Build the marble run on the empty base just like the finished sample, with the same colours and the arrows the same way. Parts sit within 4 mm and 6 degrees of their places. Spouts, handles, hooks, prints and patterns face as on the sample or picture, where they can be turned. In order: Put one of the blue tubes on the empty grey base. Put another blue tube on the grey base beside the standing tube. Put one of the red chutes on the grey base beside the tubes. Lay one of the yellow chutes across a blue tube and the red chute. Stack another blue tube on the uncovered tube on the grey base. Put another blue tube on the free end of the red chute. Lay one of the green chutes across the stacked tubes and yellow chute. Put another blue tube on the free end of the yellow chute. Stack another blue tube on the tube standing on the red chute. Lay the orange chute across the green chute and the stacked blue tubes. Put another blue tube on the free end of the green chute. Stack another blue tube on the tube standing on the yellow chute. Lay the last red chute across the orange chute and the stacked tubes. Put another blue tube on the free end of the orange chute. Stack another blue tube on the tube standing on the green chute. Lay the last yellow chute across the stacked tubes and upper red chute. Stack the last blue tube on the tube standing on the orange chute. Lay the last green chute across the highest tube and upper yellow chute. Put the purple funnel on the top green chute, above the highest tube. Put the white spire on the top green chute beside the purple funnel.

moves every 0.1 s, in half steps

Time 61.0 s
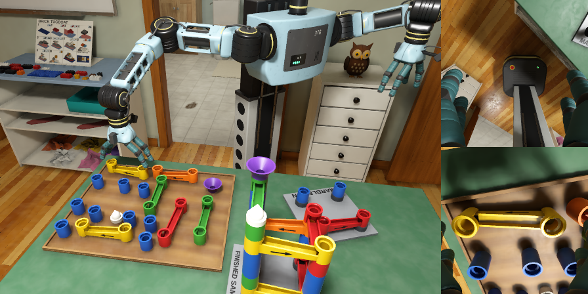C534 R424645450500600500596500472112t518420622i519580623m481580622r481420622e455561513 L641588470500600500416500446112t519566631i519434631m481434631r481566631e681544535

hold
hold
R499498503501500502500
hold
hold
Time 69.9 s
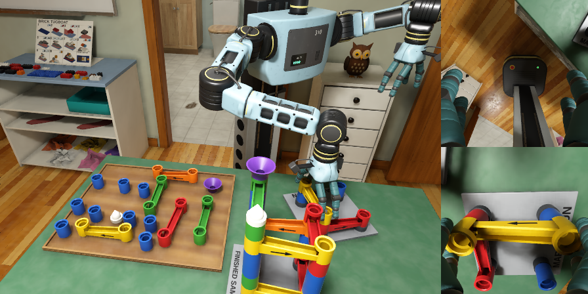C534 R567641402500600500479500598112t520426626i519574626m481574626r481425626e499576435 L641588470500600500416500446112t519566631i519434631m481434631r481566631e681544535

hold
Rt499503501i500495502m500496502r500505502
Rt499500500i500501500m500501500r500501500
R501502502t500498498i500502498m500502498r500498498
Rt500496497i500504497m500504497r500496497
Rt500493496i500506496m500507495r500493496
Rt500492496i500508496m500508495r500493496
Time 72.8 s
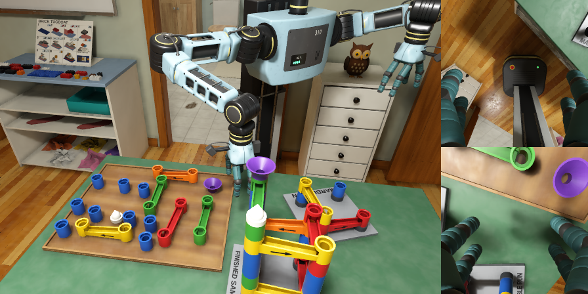C534 R513636412501600500479500598074t518455631i519546631m481549631r481453631e462561467 L641588470500600500416500446112t519566631i519434631m481434631r481566631e681544535

R364510529t500512500i500488500m500489500r500512500e463476591
R365510531t500512500i500488500m500489500r500512500
R363510532t500512500i500488500m500488500r500512500
R363510530t500512500i500488500m500488500r500512500
R363508530t500505500i500489500m500488500r500512500
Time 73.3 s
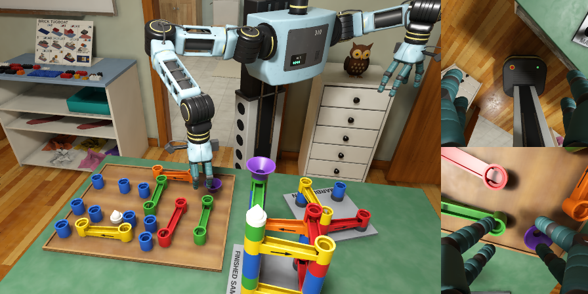C534 R485638418501600500480500598040t518473631i519529631m481532631r481470631e456556483 L641588470500600500416500446112t519566631i519434631m481434631r481566631e681544535

R363510530t500505500i500495500m500493500r500505500e492490558
R364508529i500496500m500494500r500505500
R364510529t500503499i500497499m500496499r500503499
R364510529t500507498i500489497m500489497r500511497
R369510529t500501500i500499500m500498500r500501500
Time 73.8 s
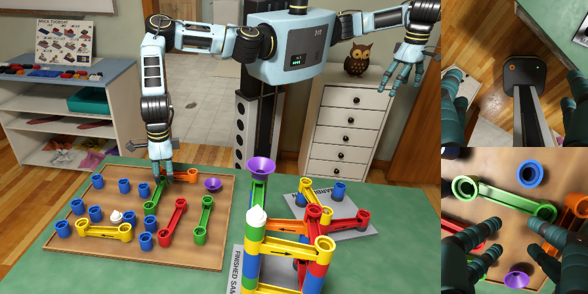C534 R458640423501600500480500598025t518480630i519520630m481522631r481479630e455555493 L641588470500600500416500446112t519566631i519434631m481434631r481566631e681544535

R377508527t500499501e497510517
R387508524
R402510523499502503500
R413512520t500499500
R429514516
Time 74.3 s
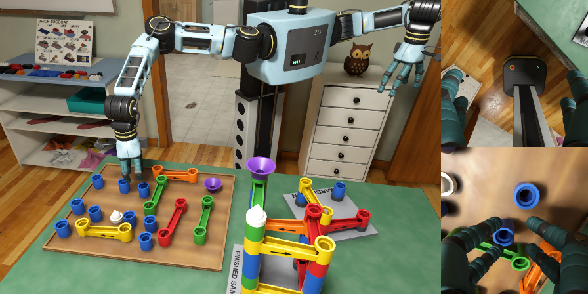C534 R435643427501600500481500598026t518479631i519521631m481522631r481479631e454557495 L641588470500600500416500446112t519566631i519434631m481434631r481566631e681544535

R444516513
R460516509
R471514508
R481510507
hold
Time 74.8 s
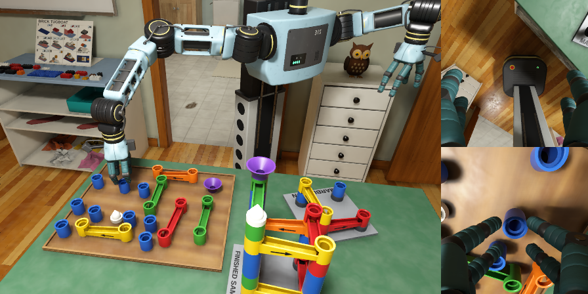C534 R426646429500600500481500598027t518478631i519521631m481522631r481478631e454559493 L641588470500600500416500446112t519566631i519434631m481434631r481566631e681544535

hold
hold
hold
R503504501
R503510501
R503520501
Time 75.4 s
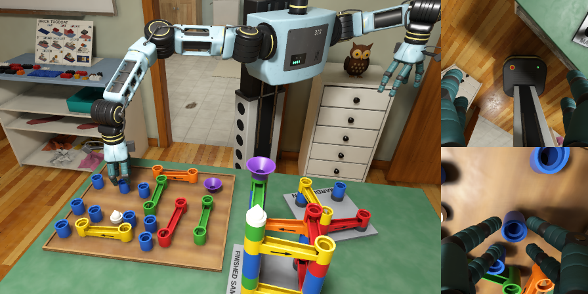C534 R426647429500600500481500598027t518478631i519521631m481522631r481478631e454559493 L641588470500600500416500446112t519566631i519434631m481434631r481566631e681544535

R503530501
R501534502499500498500
R501532502t500506500i500494500m500494500r500506500e500520491
R499524503t500503500i500498500m500497500r500502500
R501516502t500506498i500491497m500491497r500509497
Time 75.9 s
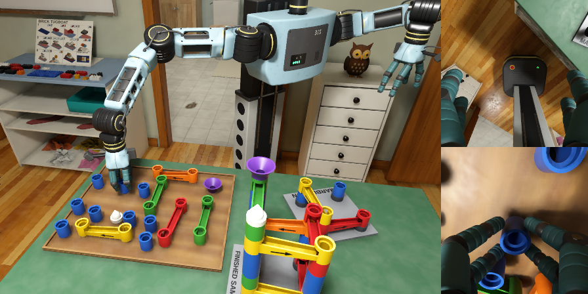C534 R426654429501600500481500598020t518482631i519518631m481518631r481481631e454562491 L641588470500600500416500446112t519566631i519434631m481434631r481566631e681544535

Rt500506500i500495500m500494500r500505500
Rt500505500
Rt500501501m500500501r500502501
Rt500497500i500496500m500503500r500503500
Rt500503499i500496499m500495499r500503499
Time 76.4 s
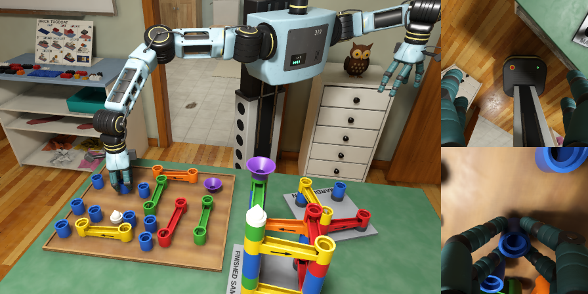C534 R426654429500600500481500598012t519485631i519513631m481515631r481487631e454563490 L641588470500600500416500446112t519566631i519434631m481434631r481566631e681544535

Rt500509497i500490496m500487496r500510496
Rt500514495i500484492m500480492r500517492
Ri500482491m500482491r500518491
R502492504m500483492r500517492
R502482504
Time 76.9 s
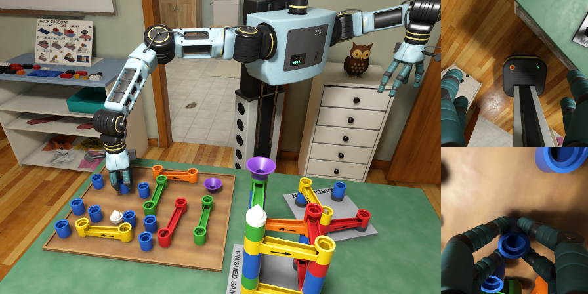C534 R426654429500600500481500598006t519489630i519511630m481511630r481489630e454563490 L641588470500600500416500446112t519566631i519434631m481434631r481566631e681544535

R506462504
R513440503
R532420501
R555408501
R583416500e503462537
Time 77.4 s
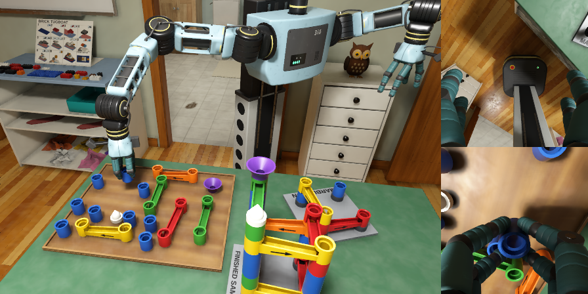C534 R432641429500600500481500598006t519489630i519511630m481511630r481489630e454557495 L641588470500600500416500446112t519566631i519434631m481434631r481566631e681544535

R612438499500502500500e504470534
R631462498
R642478497
R645486498
R648488499501502497500e501494488
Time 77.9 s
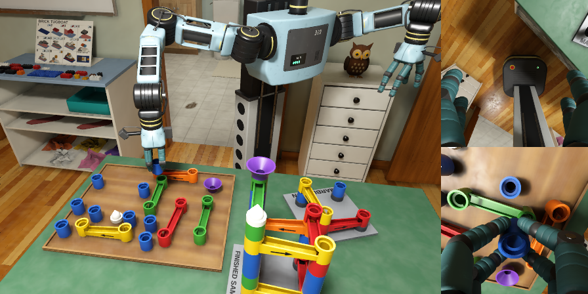C534 R458634428499600499482500598006t519489630i519511630m481511630r481489630e455551500 L641588470500600500416500446112t519566631i519434631m481434631r481566631e681544535

R648488499
R648488499499502498500
R648488499
R648488499499502498500
R648488499e502518438
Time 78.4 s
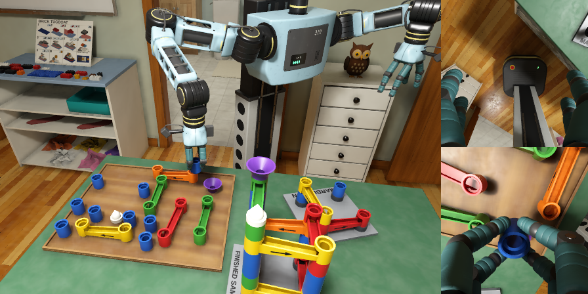C534 R487632427499600499483501599006t519489630i519511630m481511630r481489630e455551493 L641588470500600500416500446112t519566631i519434631m481434631r481566631e681544535

R648488499501504497500e507528422
R647488497
R647486497
R645486498
R646486500499502498500
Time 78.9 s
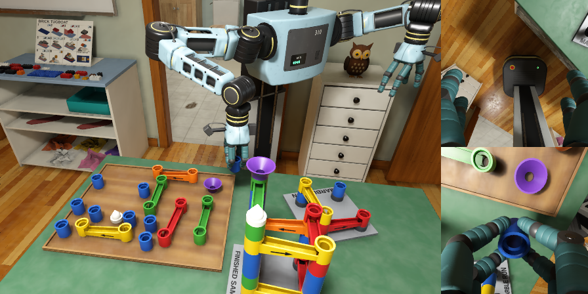C534 R516629426499600500485500599006t519489630i519511630m481511630r481489630e458556476 L641588470500600500416500446112t519566631i519434631m481434631r481566631e681544535

R646488500
R646488500
R645488498499502498500
R645488498
R645488498
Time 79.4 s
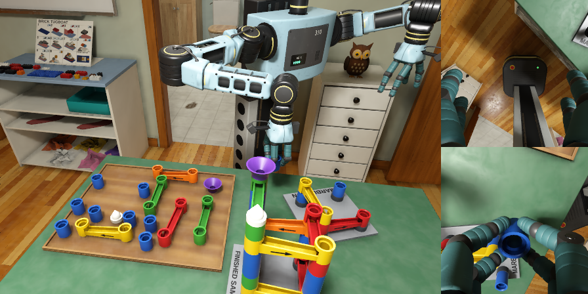C534 R545627425499600500486500599006t519489630i519511630m481511630r481489630e471567453 L641588470500600500416500446112t519566631i519434631m481434631r481566631e681544535

R646490500499502498500e615542405
R646494500
R641500500500502500500t499511495i501484492m501484492r501516492
R632508500500502500500
R621518499
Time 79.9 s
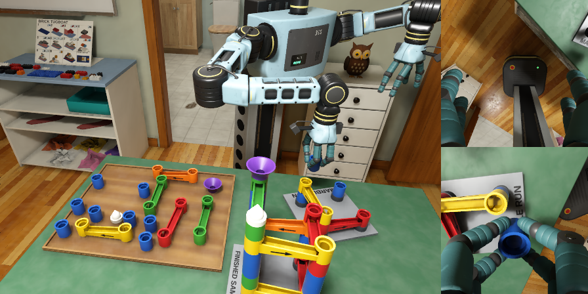C534 R573627424499600500488500599006t519489630i519511630m481511630r481489630e496575436 L641588470500600500416500446112t519566631i519434631m481434631r481566631e681544535

R606524500
R589528499
R576526499497502499500
R561522500
R547516500
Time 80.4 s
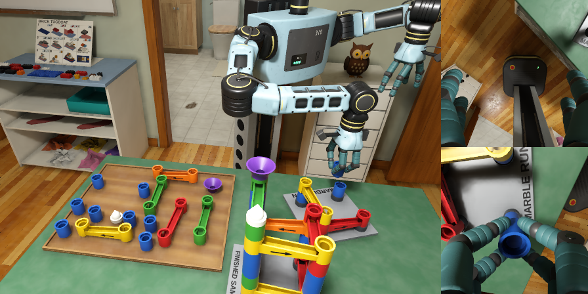C534 R590632424499600500489500599006t519489630i519511630m481511630r481489630e514579432 L642588470500600500416500446112t519566631i519434631m481434631r481566631e681544535

R531512500499500498500
R521508501
hold
R503500501499500498500
hold
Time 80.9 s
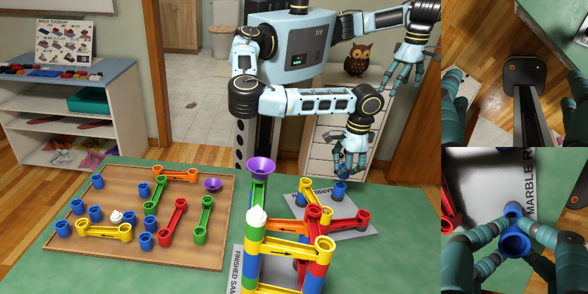C534 R594634423499600500489500599006t519489630i519511630m481511630r481489630e518580431 L641588470500600500416500446112t519566631i519434631m481434631r481566631e681544535

Ri501484493m501483492r501516493
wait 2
Ri501484493m501483492r501516493
Ri501484493m501483492r501516493
R498500501i501484492m501483491r501516492
Ri501484492m501483491r501516492
Ri501484492m501483491r501516492
Ri501484493m501483492r501516493
Ri501484493m501483492r501516493
Ri501484493m501483492r501516493
Ri501484492m501483492r501516492
R498504501i501484492m501483492r501516493
R498512501i501484492m501483491r501516492
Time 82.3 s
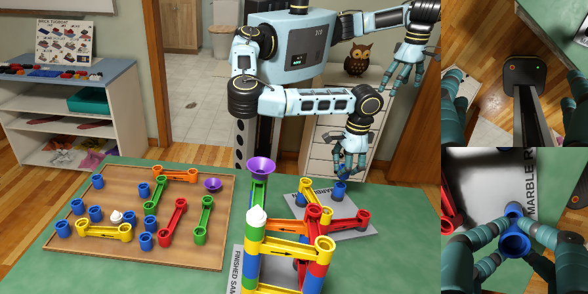C534 R594634423500600499489501599006t519489630i519511630m481511630r481489630e518580432 L641588470500600500416500446112t519566631i519434631m481434631r481566631e681544535

R498524501i501484493m501483492r501516493
R500532500i501484493m501483492r501516493
R500532500i501484493m501483492r501516493
R498526501i501484492m501483491r501516492
R499522503i502484492m501483491r502516492
